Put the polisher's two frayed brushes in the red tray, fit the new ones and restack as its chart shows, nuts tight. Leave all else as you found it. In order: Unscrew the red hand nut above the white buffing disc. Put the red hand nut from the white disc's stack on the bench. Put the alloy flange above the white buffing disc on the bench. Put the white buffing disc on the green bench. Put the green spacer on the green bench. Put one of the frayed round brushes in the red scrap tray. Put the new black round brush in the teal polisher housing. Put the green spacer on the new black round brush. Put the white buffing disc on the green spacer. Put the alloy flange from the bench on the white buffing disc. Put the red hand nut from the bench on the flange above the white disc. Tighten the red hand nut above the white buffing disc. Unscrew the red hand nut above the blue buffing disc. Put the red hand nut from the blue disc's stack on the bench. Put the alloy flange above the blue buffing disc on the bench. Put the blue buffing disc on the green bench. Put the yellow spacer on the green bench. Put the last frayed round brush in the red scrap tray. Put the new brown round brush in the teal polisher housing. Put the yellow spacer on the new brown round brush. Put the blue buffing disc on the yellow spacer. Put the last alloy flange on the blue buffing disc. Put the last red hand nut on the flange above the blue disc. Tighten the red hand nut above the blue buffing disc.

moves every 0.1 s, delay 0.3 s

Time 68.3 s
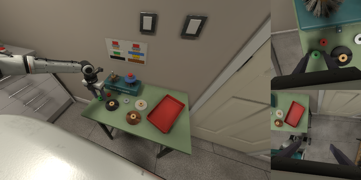C548 R597551258500600500593500463128e628514197 L436640351500600500595500469061e389539302 E522548

L506452510
L509453515
L513455520
L517459526e521483517
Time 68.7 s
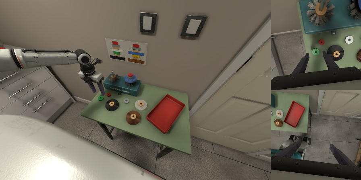C548 R597551259500600500593500463128e628514197 L437624353500600500595500469061e387537300 E522548

L520464531e529483522
L523471535e535483523
L525478538
L525487540
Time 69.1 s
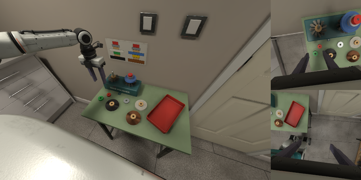C548 R597551259500600500593500463128e628514197 L443605362500600500595500469061e392531304 E522548

L525498539
L519511531
L511522518
L503532508
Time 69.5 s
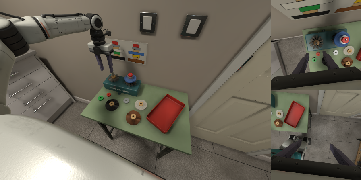C548 R597551258500600500593500463128e628514197 L452596377500600499595500469061e410526315 E522548

L500538503
L500536501e500512501
L500526500
L500515500
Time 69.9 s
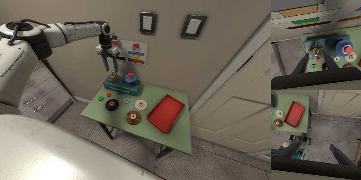C548 R597551259500600500593500463128e628514197 L458607386500600499595500469061e421531321 E522548

L500508500
hold
L500500500
hold
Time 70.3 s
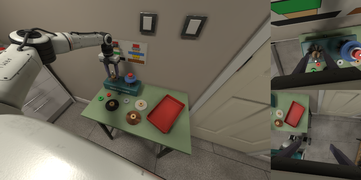C548 R597551259500600500593500463128e628514197 L458617386500600500595500469061e422535321 E522548

hold
L500500500500500500460
L500500500500500500460
L500500500500500500460
hold
L500500500500500500460
L500500500500500500467
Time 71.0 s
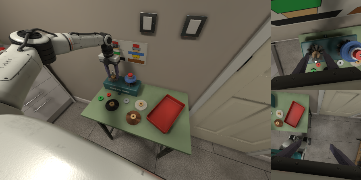C548 R597551258500600500593500463128e628514197 L458617386500600500595500469061e422536321 E522548

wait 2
L500496500
L500488500
L500479500
L500471500
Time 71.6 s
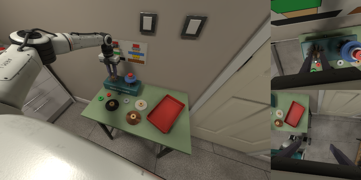C548 R597551258500600500593500463128e628514197 L458617386500600500595500469032e422536321 E522548

L500466500
L500464500
L503466498e502482497
L509470495
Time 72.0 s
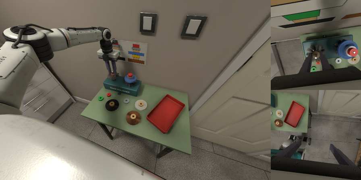C548 R597551258500600500593500463128e628514197 L458611386500600500595500469032e421532321 E522548

L520476489
L534484481
L544492477
L548498475
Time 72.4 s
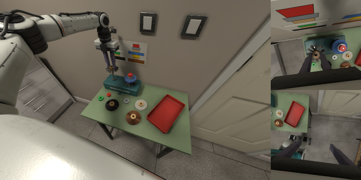C548 R597551258500600500593500463128e628514197 L460594385500600500595500469032e421525320 E522548

L547502475e519494503
L547505475e520494502
L547506475e523497503
L547508474e525500503
